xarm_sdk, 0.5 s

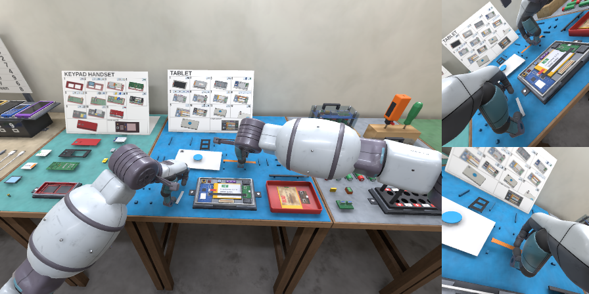R 846 -56 22, 6 4 -100, 98 -17 5, 0, tips 24 47 133, 28 68 135, 9 55 81. L 685 164 20, 2 0 -100, -96 27 -2, 34, tips 23 -20 138, 23 -96 140, 9 -54 92. Base. Camera 237 3 556, 80 3 -60, 4 -100 0
right.set_servo_cartesian([845.8, -55.5, 22.3, 176.9, -2.6, 80.5])
right.set_gripper_position(0)
right.move_thumb(24.2, 46.6, 132.5)
right.move_index(27.9, 67.7, 135.0)
right.move_middle(8.7, 55.0, 81.2)
left.set_servo_cartesian([685.0, 163.6, 20.2, -178.6, 0.2, -105.7])
left.set_gripper_position(245)
left.move_thumb(23.0, -20.3, 138.4)
left.move_index(23.2, -95.8, 140.5)
left.move_middle(8.9, -54.2, 92.4)
base.move(0.0, 0.0, 0.0)

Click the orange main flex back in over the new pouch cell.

right.set_servo_cartesian([793.4, -36.4, 43.1, 178.0, -1.8, 81.1])
right.move_thumb(24.8, 49.4, 131.3)
right.move_index(28.3, 65.3, 133.7)
right.move_middle(8.7, 55.1, 81.2)
left.set_servo_cartesian([685.2, 163.5, 20.5, -178.6, 0.2, -105.7])
left.set_gripper_position(248)
left.move_thumb(23.0, -19.5, 139.1)
left.move_index(23.6, -96.7, 140.1)
left.move_middle(8.9, -54.2, 92.5)
